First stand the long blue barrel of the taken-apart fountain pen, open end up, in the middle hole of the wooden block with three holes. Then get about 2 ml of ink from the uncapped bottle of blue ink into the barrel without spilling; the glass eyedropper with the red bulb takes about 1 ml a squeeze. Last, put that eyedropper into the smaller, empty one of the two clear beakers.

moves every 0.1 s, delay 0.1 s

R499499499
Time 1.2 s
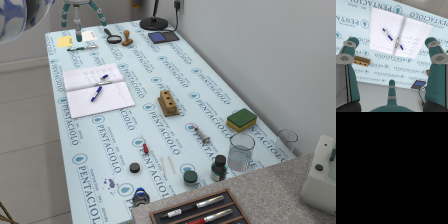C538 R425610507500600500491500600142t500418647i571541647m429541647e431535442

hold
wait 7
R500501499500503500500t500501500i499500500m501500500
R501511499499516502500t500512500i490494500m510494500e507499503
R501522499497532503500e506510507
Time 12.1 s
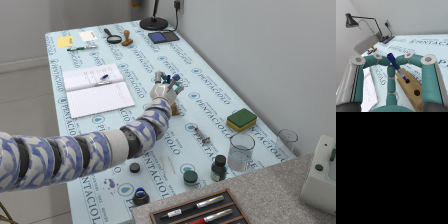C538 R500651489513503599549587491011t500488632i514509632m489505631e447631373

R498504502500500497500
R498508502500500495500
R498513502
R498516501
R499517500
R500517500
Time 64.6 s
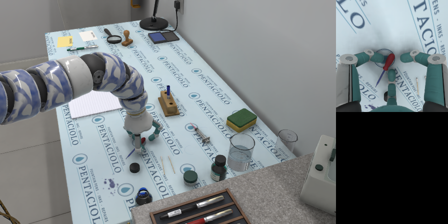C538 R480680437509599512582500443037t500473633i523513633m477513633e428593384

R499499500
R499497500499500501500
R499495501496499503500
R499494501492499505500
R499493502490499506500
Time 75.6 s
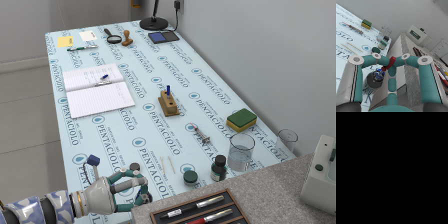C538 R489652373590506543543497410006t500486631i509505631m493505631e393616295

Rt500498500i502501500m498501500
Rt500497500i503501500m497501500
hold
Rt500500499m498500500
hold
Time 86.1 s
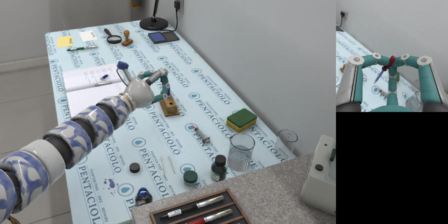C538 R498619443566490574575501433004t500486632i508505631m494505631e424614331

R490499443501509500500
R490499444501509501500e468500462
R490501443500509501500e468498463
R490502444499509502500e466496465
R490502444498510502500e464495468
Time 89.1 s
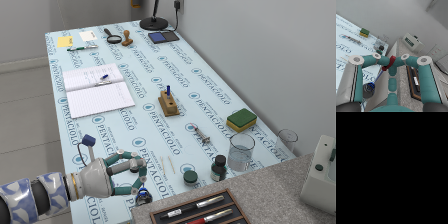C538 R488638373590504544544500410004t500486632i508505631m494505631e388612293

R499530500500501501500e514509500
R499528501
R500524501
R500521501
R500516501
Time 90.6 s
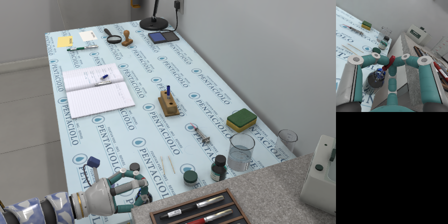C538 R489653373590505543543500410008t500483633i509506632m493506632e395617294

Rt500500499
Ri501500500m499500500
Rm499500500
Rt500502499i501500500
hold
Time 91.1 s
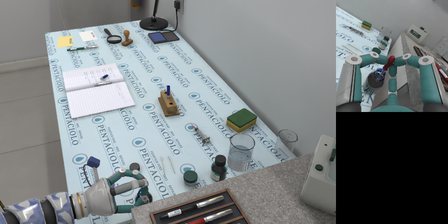C538 R489653373590505543543500410011t500482632i510507632m492507631e395617294

Rt500502498i501499499
hold
Rm499499500
Ri501499500
hold
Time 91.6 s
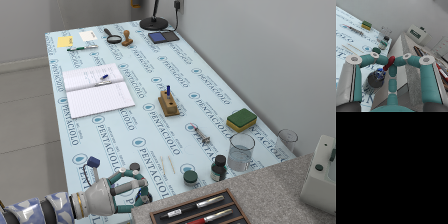C538 R489653373590505543543500410011t500483631i511507631m492507631e395617294

Rt500501500i502500501m498498500
Rt500502500i499499500m501497499
hold
Rm502499499
R499499501t500503499i498499499
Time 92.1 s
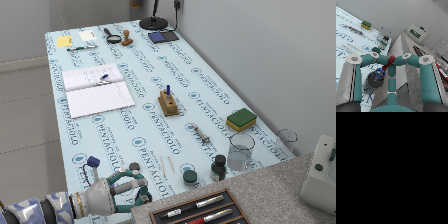C538 R489653373590505543543500410010t500483632i510507631m492505631e395617294

R499493501
R500486501i498498499
R500475500
R500466502
R501457507501498499500
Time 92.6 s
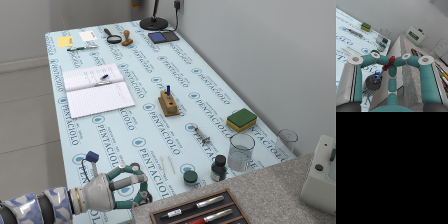C538 R488645373590505543543500410009t500484632i510506631m492506631e390614293

R502455514503497498500
R504460528505494496500e509496505
R506471541506493495500e524503511
R508479552506491495500
R508484556505491496500
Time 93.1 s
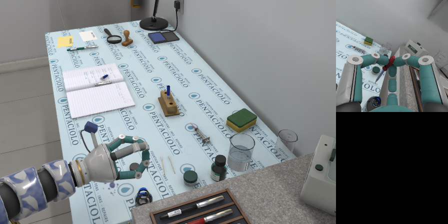C538 R490629387587498550550504414009t500484632i510506631m492506631e394613298

R508487557504491497500
R508491556503490497500
R508492556503490497500
R508492557502490498500
R508494557501491498500
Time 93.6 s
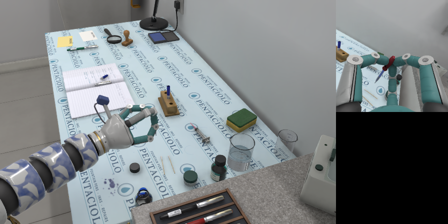C538 R493624413578490562563506422009t500484632i509506631m492506631e408616312

R508495557501491498500
R508497557500491499500
R508496558499490499500m502499500e534497535
R508497558498491500500e533495537
R507500557498492500500e530494538
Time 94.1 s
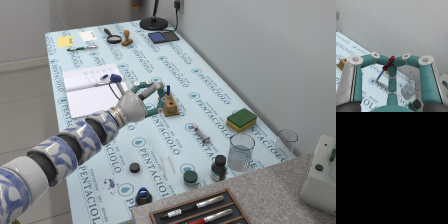C538 R497623439568488572573504432008t500484632i509506631m493506632e423615329

R507498558498492500500e525494543
R507501557497493501500e521493544
R508502556496494502500e519491546
R508502557495495503500
R508506556495496505500
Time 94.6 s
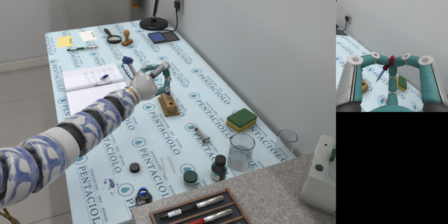C538 R500623466560491579580503440008t500484632i509506631m493506632e434612350

R507507556494496506500
R506512550493497506500
R505513543493498506500
R503517529494498505500
R501518518496499504500
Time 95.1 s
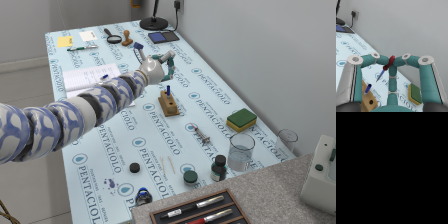C538 R503628487557502582582504443008t500484632i509506631m493506632e437606371

R500513507t500502498i499500500
R500506503498500502500
R500501501
hold
hold
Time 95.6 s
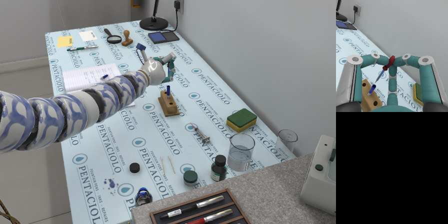C538 R503632489556506582582505443008t500484632i509507632m493506632e438605374

hold
hold
R499499499
hold
hold
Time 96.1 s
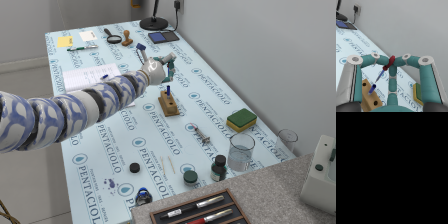C538 R503631489556506582582505443008t500484632i509507632m493506632e438605374

R499500500
hold
hold
R499503498
R499507497
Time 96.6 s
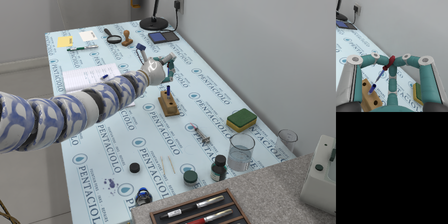C538 R503632489556506582582505443008t500484632i509507632m493506632e438605374

R500510497
R499510499t500502499i500498499
R499509500
R499509501
R499507500
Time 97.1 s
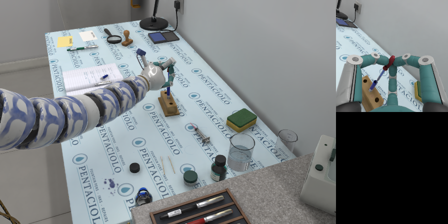C538 R503636488556506582582505444008t500484632i510506631m493506632e438605375

hold
hold
hold
hold
hold
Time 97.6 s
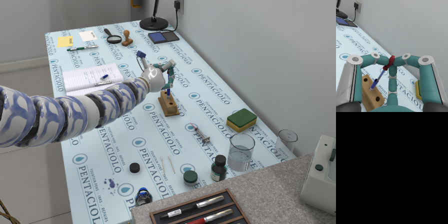C538 R503637488556506582582505443008t500484632i510506631m493506632e438606375

hold
hold
hold
hold
hold
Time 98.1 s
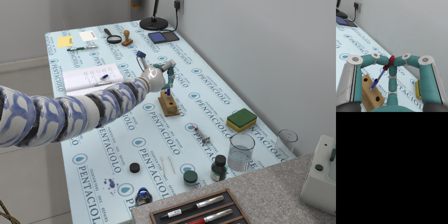C538 R503637488556506582582505443008t500484632i510506631m493506632e438606375

hold
R501499501t500504498i497498498m503497498
Rt500506497i494497497m505496496
R501499500
R501500500t500506497i495497497m505496496
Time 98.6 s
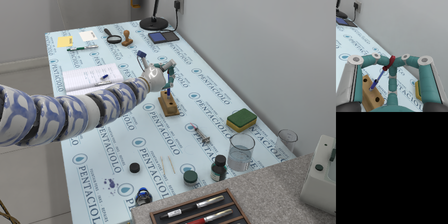C538 R503637488556506582582505443005t500486631i508505630m494505631e438605376

Ri495496497m505495496
hold
hold
hold
hold
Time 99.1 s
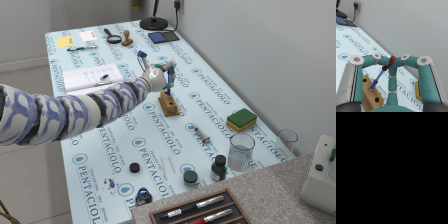C538 R503637488556506582582505443004t500486631i507505631m495505631e438605376

hold
hold
hold
hold
hold
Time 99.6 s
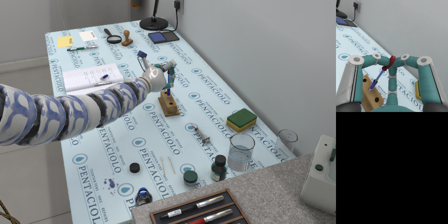C538 R503637488556506582582505443004t500486631i507505631m495505631e438605376

R500492500
R501483499500500499500
R508474494502501498500
R518471487503502497500
R533473478504502495500
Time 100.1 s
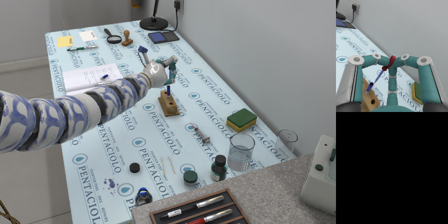C538 R506630487558503582582504442004t500486631i507505631m495505631e440605372

R545479469504503495500
R552486463503504495500
R556489460501506496500e531490480
R557492460500506497500
R556493461500506498500
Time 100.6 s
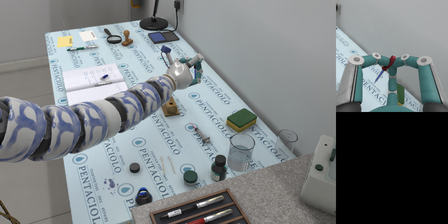C538 R530623471563497578578501437004t500486631i507505631m495505631e453602363

R557495461499506499500
R556498461498507501500
R557499461498507502500
R556500462498507503500
R557502461497507503500
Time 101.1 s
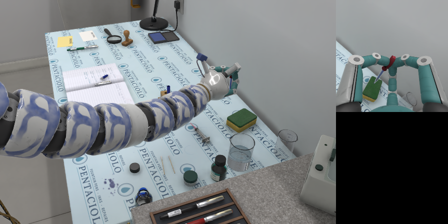C538 R557621453570499572572500430004t500486631i507505631m495505631e465596359

R556504461497508504500
R556505462496509506500
R555505464496510507500
R554509463496510509500
R552509466496510510500
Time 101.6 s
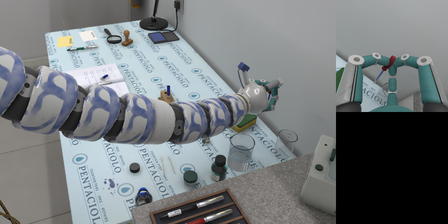C538 R583625435578509562562502422004t500486631i507505631m495505631e476589362

R545512470496509510500
R536516475496508510500e528479515
R527520480496507509500e526479518
R515522490497505507500
R506518496
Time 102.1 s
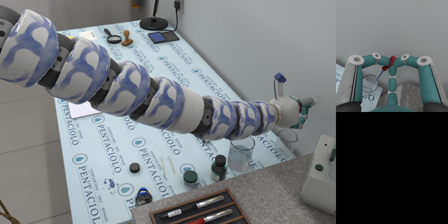C538 R600633424582524551552506415004t500486631i507505631m495505631e489580369

R500511500499501502500
R499504500
hold
hold
hold
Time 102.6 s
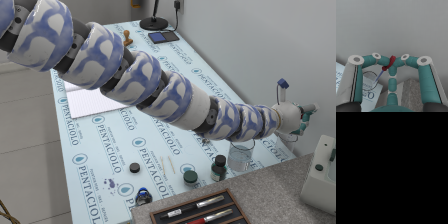C538 R600636424582525551551506414004t500486631i507505631m495505631e491579371

hold
hold
R498498501
hold
hold
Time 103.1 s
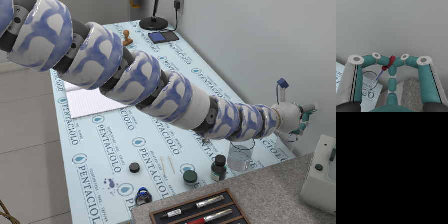C538 R600636425582526551551506414004t500486631i507505631m494505631e491579371

hold
R499500498
R499502497
R498502497
R498502498
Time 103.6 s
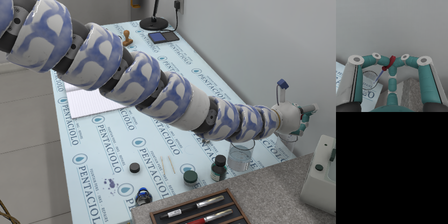C538 R600637424582525550551506414004t500486631i507505631m494505631e491579371

hold
hold
hold
R499501500
R499507500e502506501
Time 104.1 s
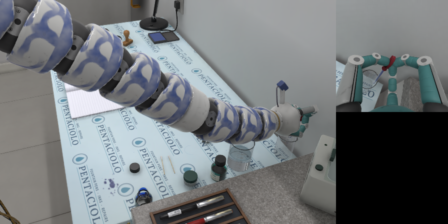C538 R600637423582525551551506414004t500486631i507505631m494505631e491580370

R499516500e502515501
R499524500e502524500
R499530500e504528498
R499527500e503526498
R499523500e502523499
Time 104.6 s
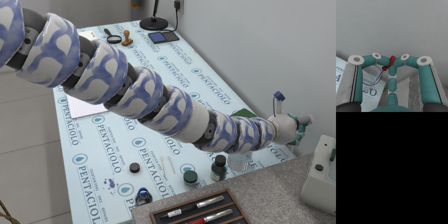C538 R600649423583526550551506414004t500486631i507505631m494505631e492589370

R499520501e501522500
R499521500e500523500
R499518500e498522501
R499511501e497516502
hold
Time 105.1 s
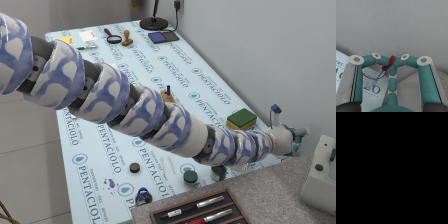C538 R600657424582526551551506414004t500486631i507505631m495505631e491599371

R499499500
hold
hold
R499500500
Ri496497497m505496496
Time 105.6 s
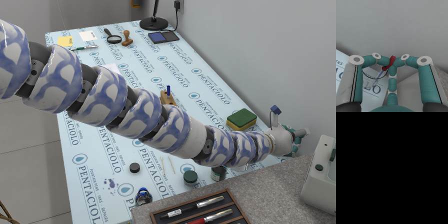C538 R600657423582525551551506414004t500486631i507505631m494505631e491599371

Rt500502499i498499499m502498499
R498498500t500499500i501500500m499500500
Rt500497500i502501500m498501500
Rt500496500i504502500m496502500
Rt500490501i511506501m486507500
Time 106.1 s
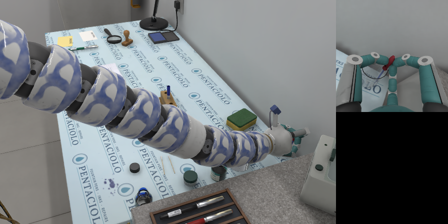C538 R600657424582526551551506414010t500482632i509507631m493507632e491599371

Rt500490501i513506501m484507500
Rt500494500m490504501
Rt500501500i503501501m497501501
Rt500504500
hold
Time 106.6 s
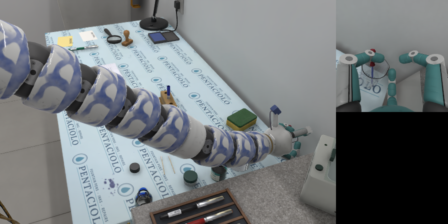C538 R600657423582526551551506414032t500476633i520512633m480512632e491599371

hold
hold
hold
R499498500
R499497500
